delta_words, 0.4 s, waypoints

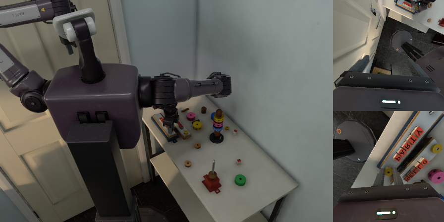R -34 1164 1075, -1 100 -1, 35 1 94, 24. L -409 642 1033, 0 100 0, 70 0 -71, 110. Base. Camera 1227, -4 69 73, 100 5 0

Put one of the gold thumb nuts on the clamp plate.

R down 9 close 24 L right 0 tipaway 0 B500500500
